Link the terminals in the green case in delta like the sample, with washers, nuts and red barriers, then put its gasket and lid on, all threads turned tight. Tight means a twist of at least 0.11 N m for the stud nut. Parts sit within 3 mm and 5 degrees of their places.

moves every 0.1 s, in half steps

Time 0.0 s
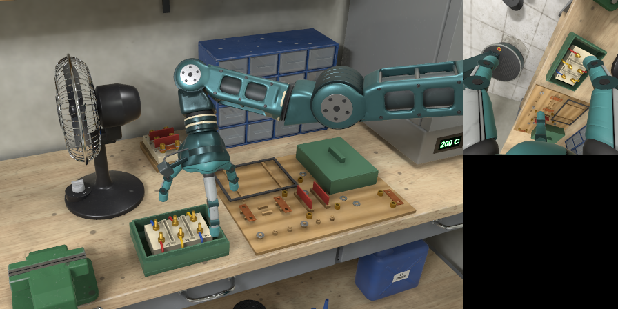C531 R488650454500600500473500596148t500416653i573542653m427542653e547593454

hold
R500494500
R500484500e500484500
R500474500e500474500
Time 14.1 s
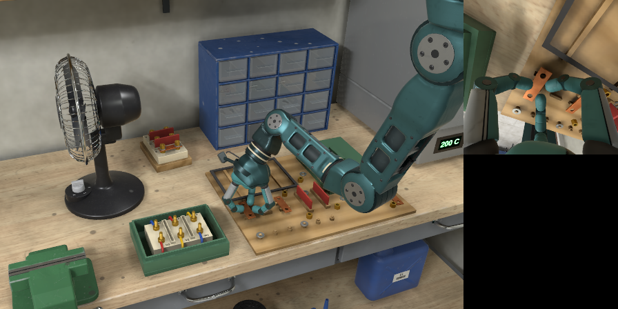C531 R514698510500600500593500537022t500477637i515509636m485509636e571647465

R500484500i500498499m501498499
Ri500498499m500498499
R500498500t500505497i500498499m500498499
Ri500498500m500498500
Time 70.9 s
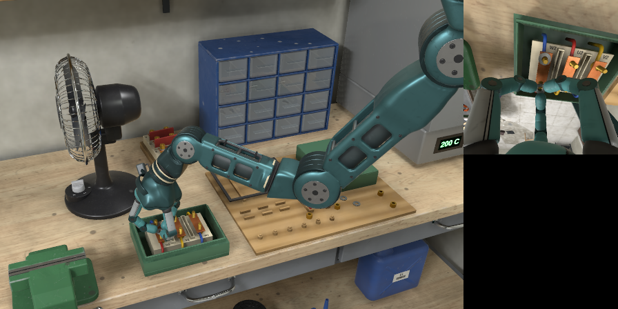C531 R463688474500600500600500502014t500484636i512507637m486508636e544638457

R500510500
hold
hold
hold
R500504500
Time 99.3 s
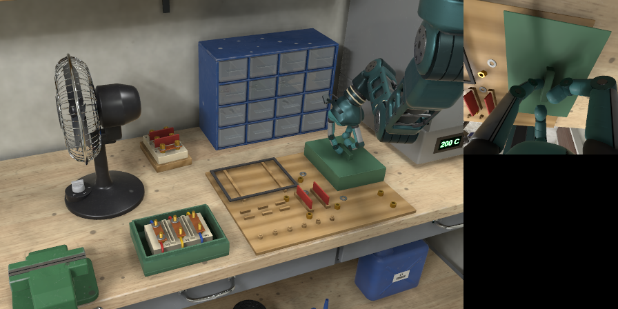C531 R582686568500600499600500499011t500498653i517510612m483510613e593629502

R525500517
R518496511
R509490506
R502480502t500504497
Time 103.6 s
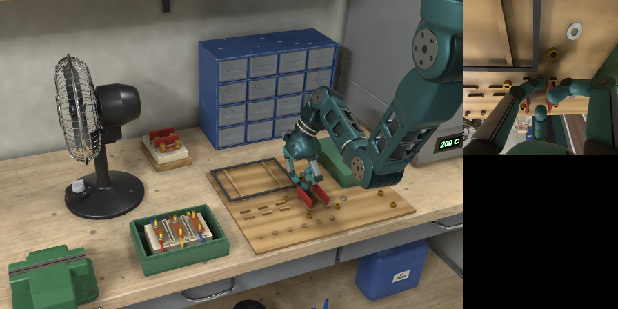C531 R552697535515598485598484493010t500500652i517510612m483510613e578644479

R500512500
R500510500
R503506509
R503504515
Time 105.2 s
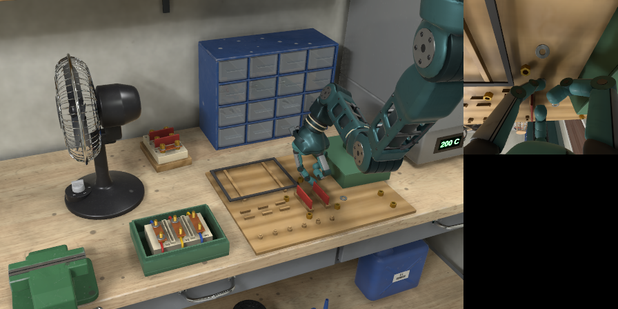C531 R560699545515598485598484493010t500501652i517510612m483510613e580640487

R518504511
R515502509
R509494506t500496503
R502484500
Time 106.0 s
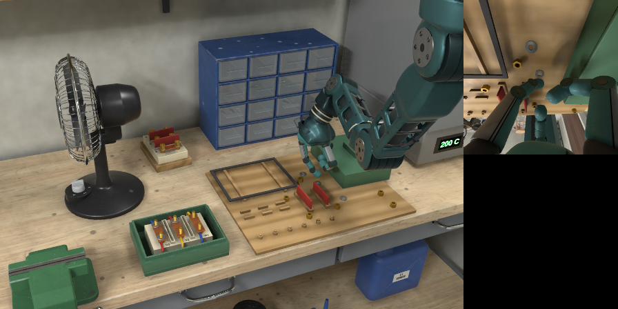C531 R563692547515598485598484493011t500498654i517510612m483510613e581639489

R500490500
hold
hold
hold
hold
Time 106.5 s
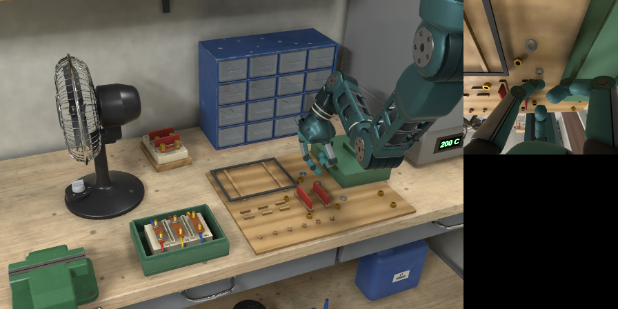C531 R563691547515598485598484493010t500500653i517510612m483510613e581639489

R500496500502496502500
R500492500503490505500
R500486498505482507500
R501480496506476509500
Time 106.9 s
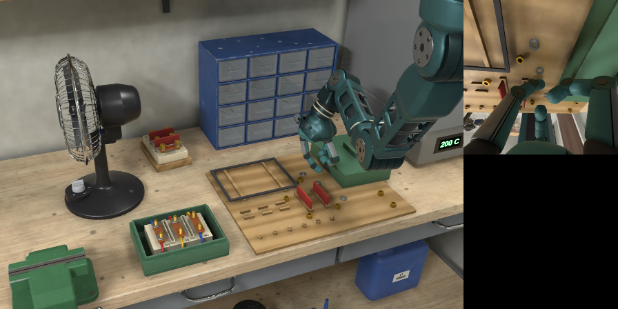C531 R563689547512599489599488501010t500500653i517510612m483510613e582639488

R500474498508470512500
R502472498508468512500
R502472498506468511500
R500476500506470511500
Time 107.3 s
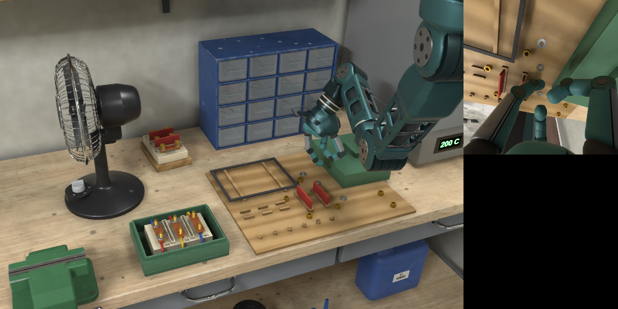C531 R563683546506600497597495523010t500500653i517510612m483510613e583639488

R500482500505478509500
R500490500503488507500
R500496500
hold
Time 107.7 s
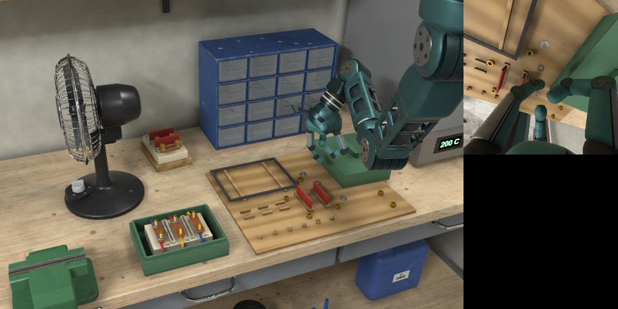C531 R563682547502600499595499531010t500500653i517510612m483510613e584639488

hold
Rt500496502i501501505m499501504
Rt500477507i509505522m491505521
Rt500453508i530517538m470517538
Rt500435500i544525533m456525533
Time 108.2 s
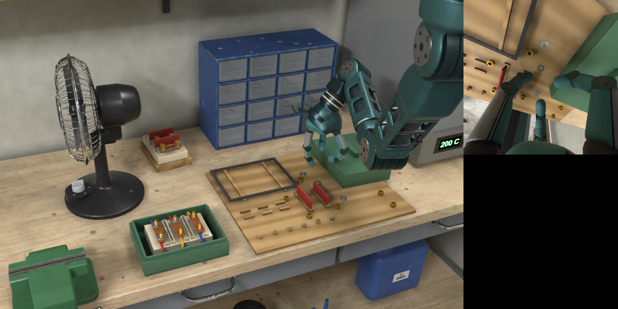C531 R563682547502600499595499530061t500464661i535520645m465520645e584639489

Rt500444494i545526516m455526516
hold
Rt500483495
Rt500493497i504503499m496502499
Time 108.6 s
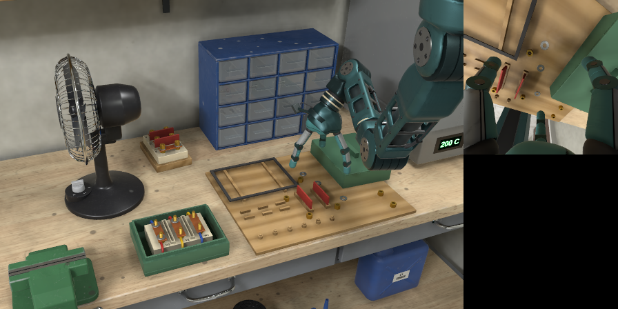C531 R563682547502600499595499530148t500418654i572541653m428541653e584639489

Rt500495498
Rt500508499i495497500m505497500
Rt500514500i490494500m510494500
R500498500500502500500i490494500m510494500
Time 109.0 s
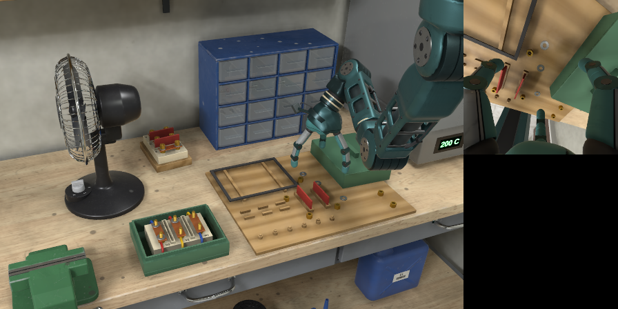C531 R563682547502600499595499530131t500427653i565537653m436537653e584639489

R500496500500504500500t500507499i491495499m509495499
R500496500500506500500t500505500i491495500m509495500
R500496500500508500500t500504500i490494500m510494500
R500494500500510500500t500506500i490494500m511494500
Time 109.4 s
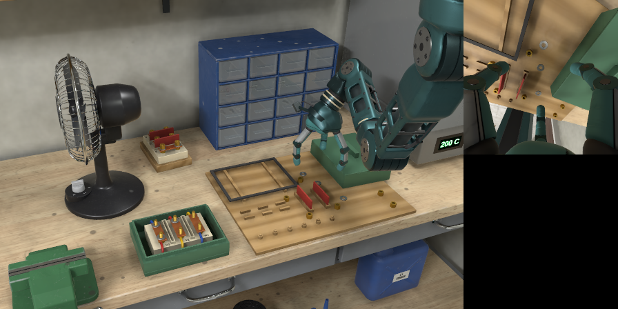C531 R563681547502600499597499526109t500434653i553531653m447530653e584639488

R500492500500512500500t500507500i490494500m510494500
R500492500500514500500t500508500i490494500m510494500
R500490500500516500500t500508500i490494500m510494499
R500490500500518500500t500508500i490494495m510494494
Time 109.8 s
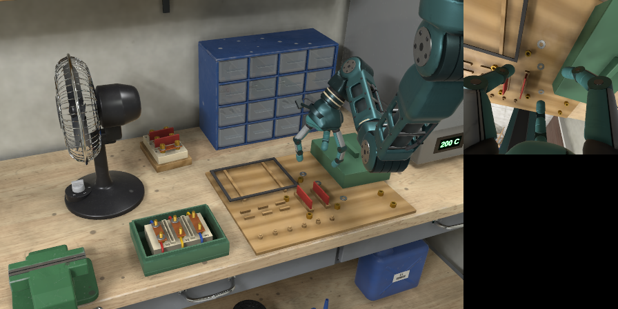C531 R563679547502600498599499515083t500444653i541524652m460523652e584640487

R500488500500520500500t500509500i490494490m510494490
R500490500500520500500t500509500i490494486m511494486
R500494498500522500500t500511495i490494489m510494490
R500504498502522500500t500512490i490494493m509495494
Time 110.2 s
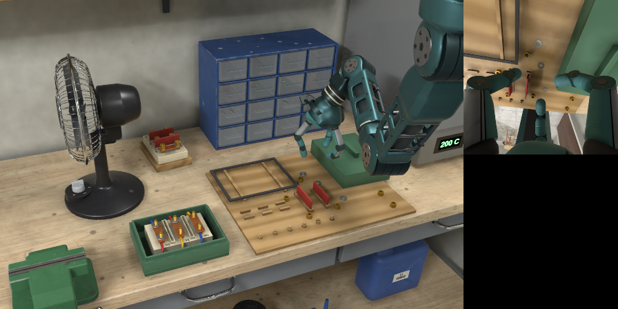C531 R563677546501600498600499500053t500457650i527516638m474515638e584641486

R500516498502522500500t500511487i495497497m502499498
R500528500t500512489i497498499m504498499
R500534500500502500500t500510494i498499500
R500532500500492500500t500508497
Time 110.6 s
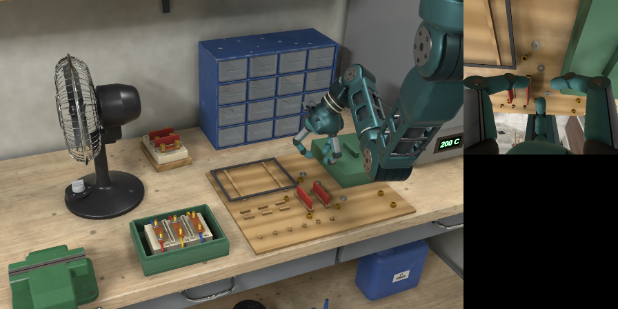C531 R563683546501600499600499494036t500472637i522513636m478513636e585642483

R500528500502484500500t500504500i500500501m501500500
R500522500502480500500t500495503i497498499m503498499
R500518500500478500500t500493501i499500500m501500500
R500512500500480500500t500501499
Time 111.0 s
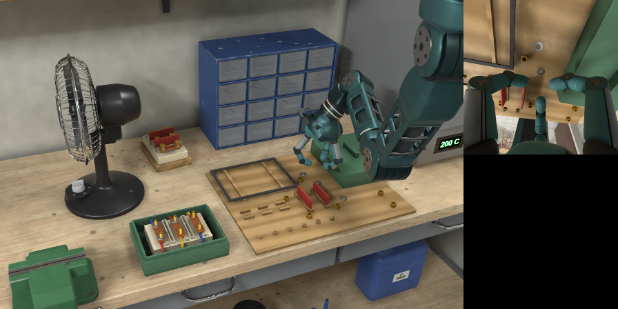C531 R563687546501600499600499508036t500469638i521512636m480512636e585642483

R500512500500480502500t500506498
R500510500500482502500
R500510500500482500500t500503499
R500508500500484500500
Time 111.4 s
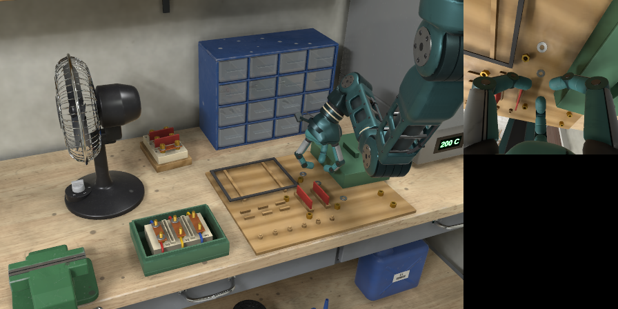C531 R563690546501600500598499521032t500475637i521512636m479512636e585641485

R500508500500486500500
R500506500500486500500
R500506500500486500500
R500506500500488500500
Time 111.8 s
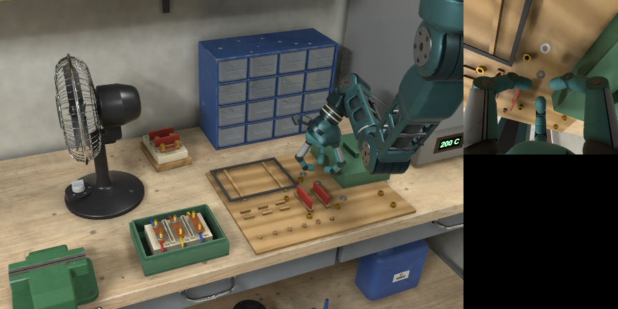C531 R563691547500600500595500530032t500475636i521512636m479512636e584640486

R500506500500490500500
R500506498500492500500
R500506500500494500500
R500508500500496500500
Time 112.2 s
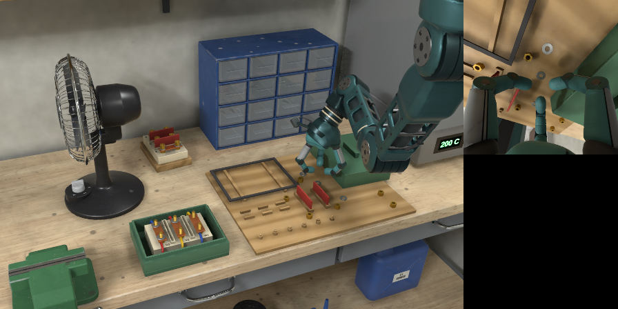C531 R563692546500600500594500535032t500475636i521512636m479512636e584640487

R500510500
R500510500
R500508500
R500506500
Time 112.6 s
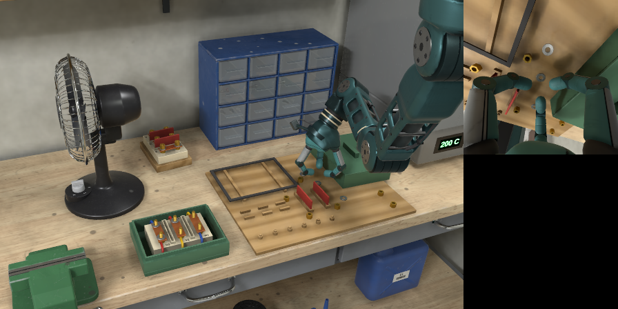C531 R563694546500600500593500536032t500475636i521512636m479512636e584640487

hold
hold
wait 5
R500506500500498500500
R500512500
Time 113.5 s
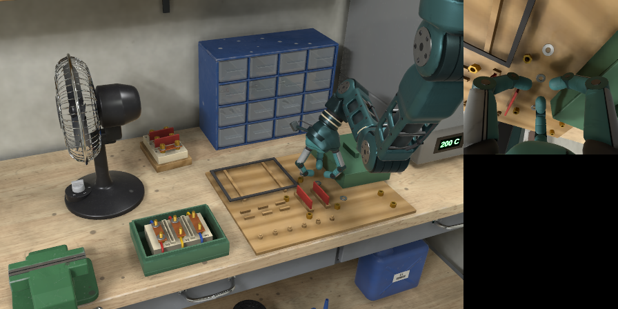C531 R563695546500600499593500536032t500475636i521512636m479512636e584640487

R500516500
R498514500
R498516498
R500518498
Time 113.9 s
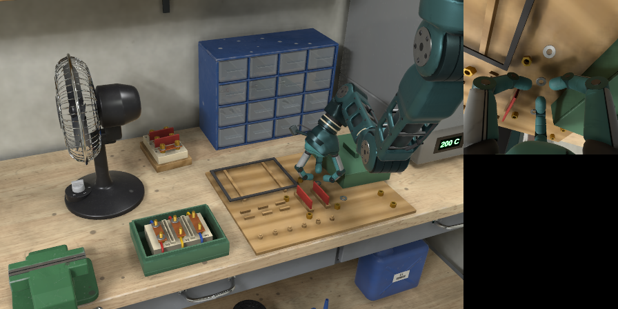C531 R563699546501600499593500536032t500475636i521512636m479512636e584640487

R500520498
R500520500
R500520500
R500518500
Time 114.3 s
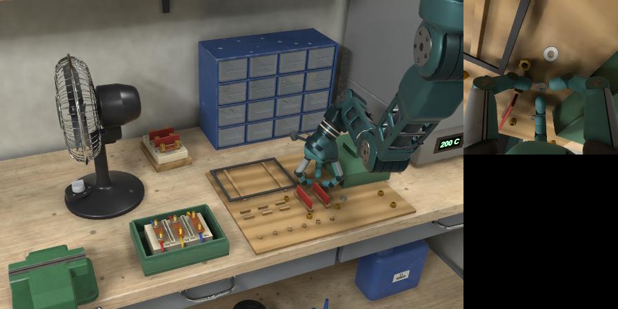C531 R563703546500600499593500536032t500475636i521512636m479512636e584640487

R500510500502500500500
hold
hold
Rt500502500i498499500m502499500
Rt500504500i496498500m504498500
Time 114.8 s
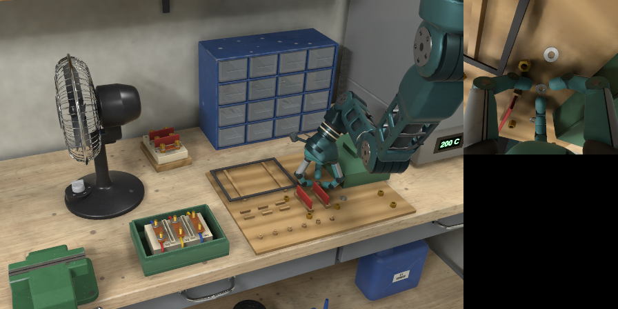C531 R563703546500600500593500536031t500476636i521512636m480512636e584640487

hold
Rt500504500i496498500m504498500
Rt500503501i496498501m504498501
Rt500503501i496498501m504498501
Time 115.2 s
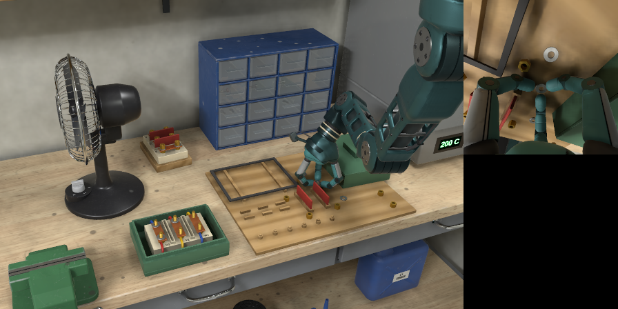C531 R563703546500600500593500536020t500481636i516509636m484509636e584640487

Rt500503500i496498500m504498500
Rt500504500i495497500m504497500
Rt500504500m504497500
Rt500500499i498499499m502499499
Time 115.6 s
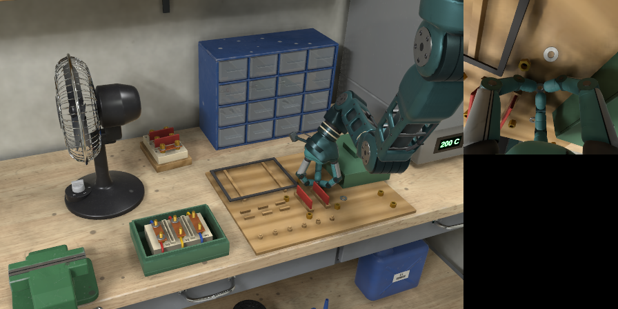C531 R563703546500600500593500536014t500484637i513507638m487507637e584640487

Rt500502497i496498496m504498496
Rt500503497i494497495m506497495
Rm505497496
R500498500
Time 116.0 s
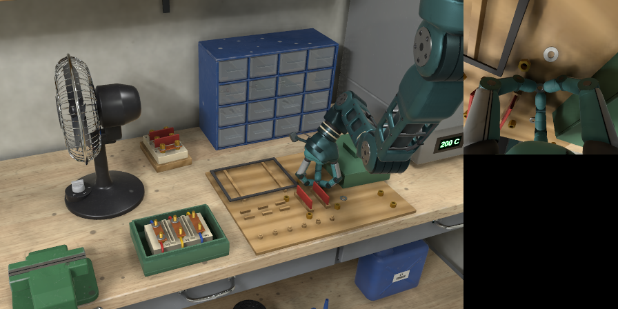C531 R563703546500600500593500536014t500483636i513507636m487507636e584640487

R500492500
R500484500
R500480500
R500480500
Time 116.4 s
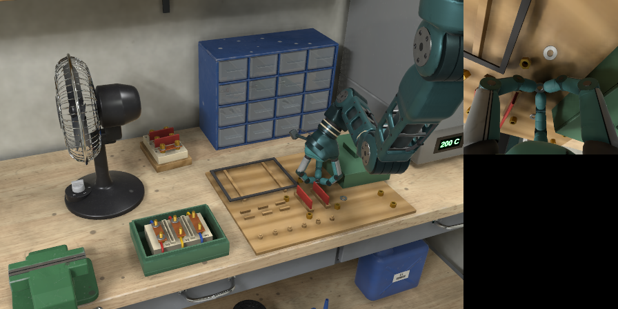C531 R563701546500600500593500536014t500483636i513507636m487507636e584640487

R500484500
hold
hold
hold
hold
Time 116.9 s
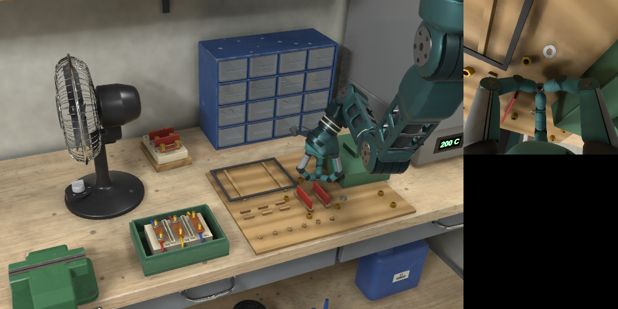C531 R563699546500600500593500536014t500483636i513507636m487507636e584640487

hold
R498484500500504502500
R496466499500508502500
R489438492500514500500
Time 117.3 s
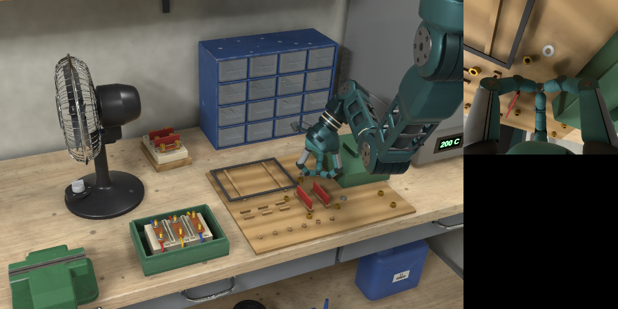C531 R562694546499600500594500533014t500483636i513507636m487507636e584640486

R479418482498520500500
R452420463500524500500
R429438445500526500500
R409466429498524500500
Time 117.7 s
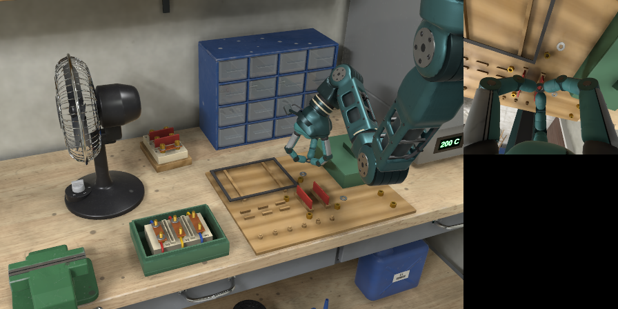C531 R552679538500600500599500516014t500483636i513507636m487507636e582643480

R402486424498524500500
R400500421500520500500
R400500421500518500500
R402500424500516502500
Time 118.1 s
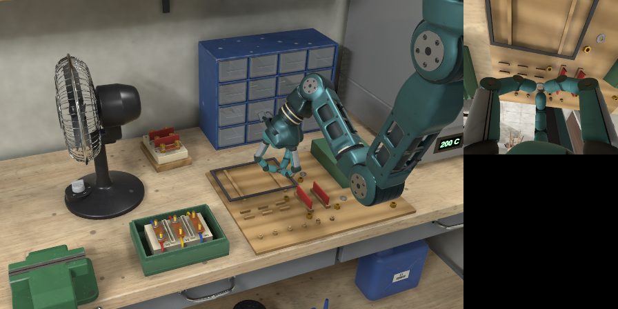C531 R531679522501600500600499502014t500483636i513507636m487507636e576647469

R402500424500514502500
R402500424500510502500
R400500423500506502500
R400500423
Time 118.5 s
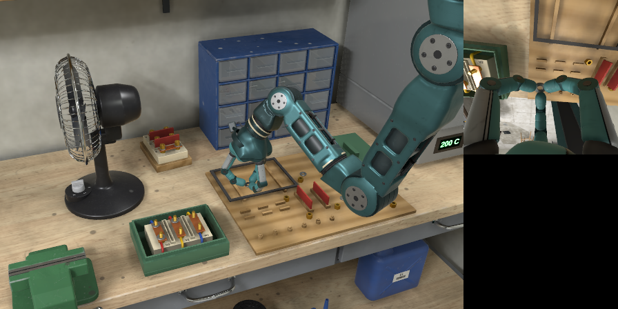C531 R510679506500600500600500496014t500483636i513507636m487507636e571648463

R402500424
R402500424
R402500424500498500500
R407500427500496500500
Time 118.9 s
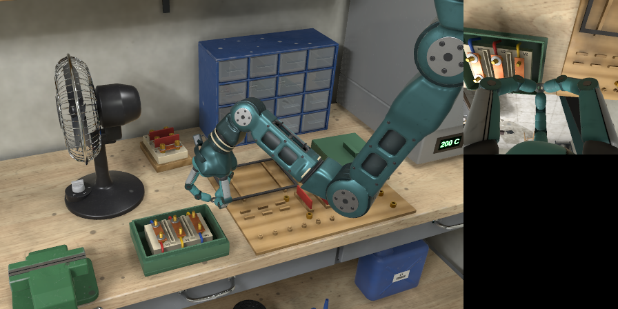C531 R490679491501600500600499497014t500483636i513507636m487507636e562646460

R414500434500494502500
R427506444500494502500
R443512455500494502500
R461520469
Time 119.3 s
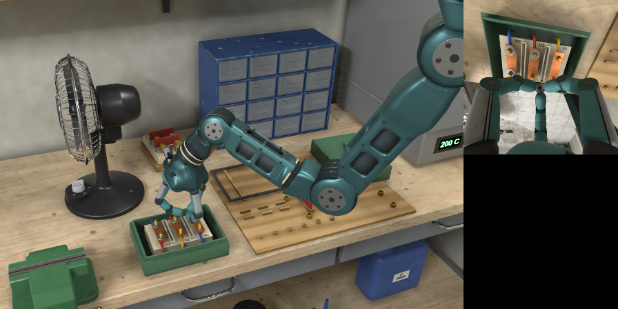C531 R476681480500600500600500501014t500483636i513507636m487507636e553643458

R475524481500498502500
R489522492
R496518497500498500500
R500512500
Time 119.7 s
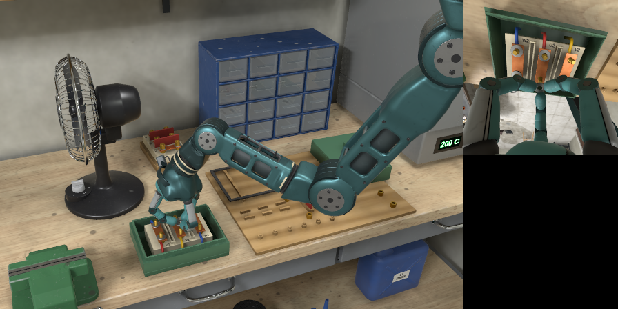C531 R474685478500600500600500502014t500483636i513507636m487507636e552643457

R500508500
R500504500
hold
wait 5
R502504500
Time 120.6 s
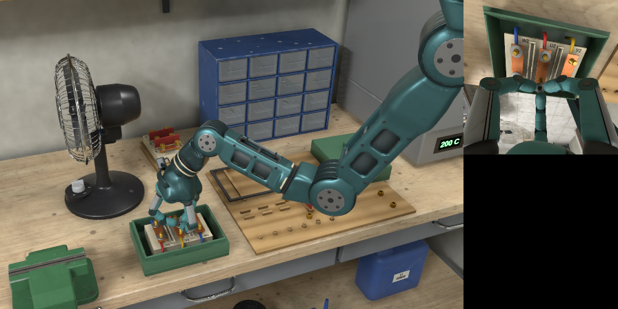C531 R474686478500600500600500502014t500483636i513507636m487507636e552643457

R502508500
R502510502
R500510502
R500510500
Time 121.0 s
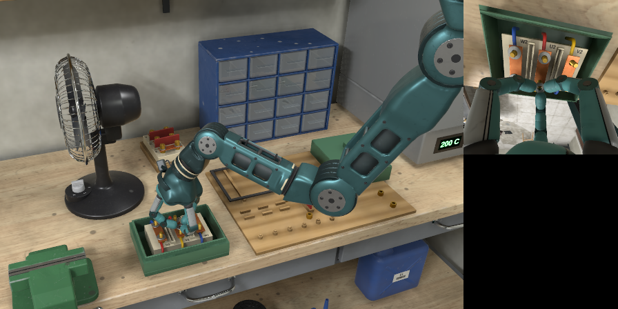C531 R474688478500600500600500502014t500483636i513507636m487507636e552643457

R500510498
R500506500
R500502500
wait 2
R500504500
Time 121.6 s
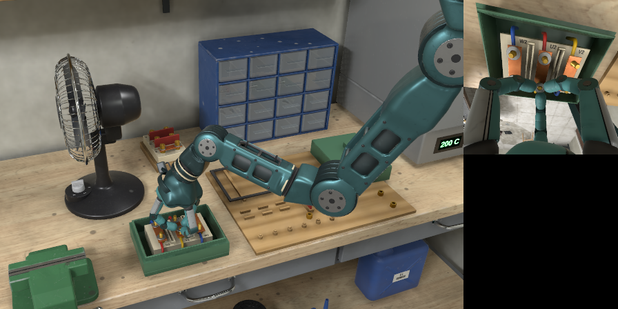C531 R474689478500600500600500502014t500483636i513507636m487507636e553643457

R500508500
R500510500
R500510500
hold
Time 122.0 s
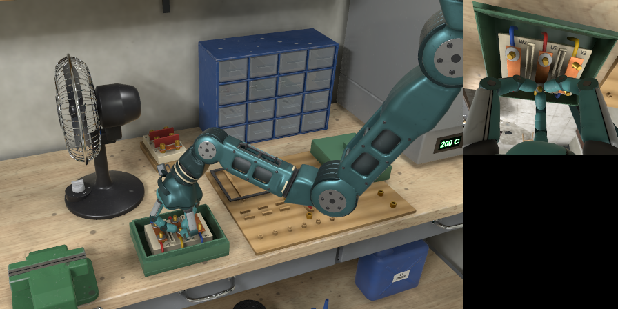C531 R474691478500600500600500502014t500483636i513507636m487507636e553643457

hold
R500500500
hold
Rt500502499i496497497m504497497
Rt500501499i499499499m501499499
Rt500499500i501500500m499500500
Rt500498500i501501500m499501500
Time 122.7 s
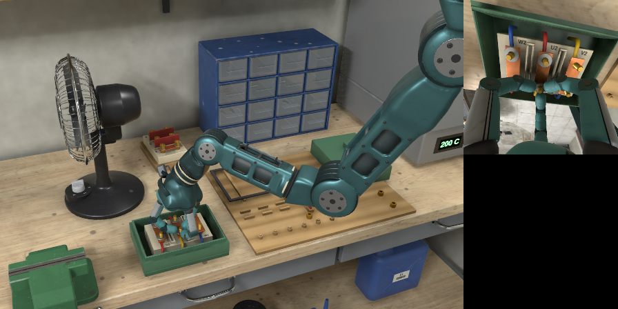C531 R474691478500600500600500502015t500483636i513508636m487507636e553643457

Rt500497500i502501500m498501500
Rt500494500i506504500m493504500
Rt500496500
hold
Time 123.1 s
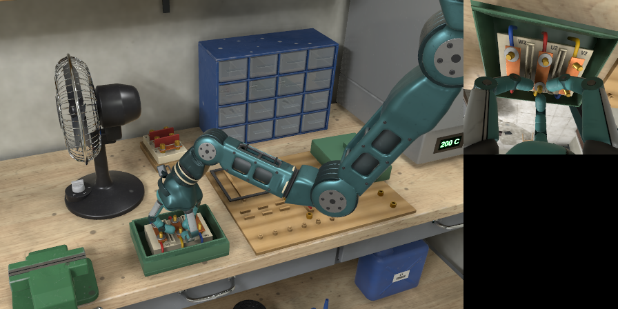C531 R474691478500600500600500502026t500477636i518510636m482510636e553643457

hold
hold
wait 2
R500486500
R504470503t500499500i502501500m499501500
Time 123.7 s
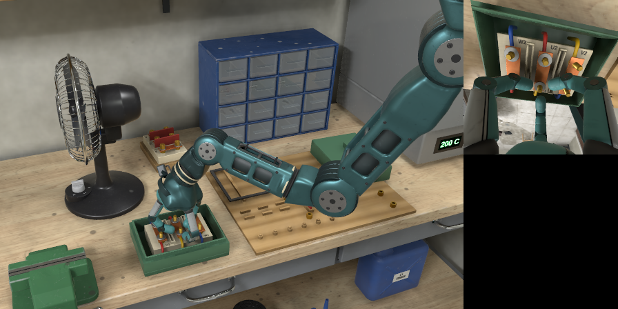C531 R474690478500600500600500502029t500477636i519511636m480512636e553643457

R521448510500504500500
R543440522500508500500
R575454538500512500500
R599476548498514500500
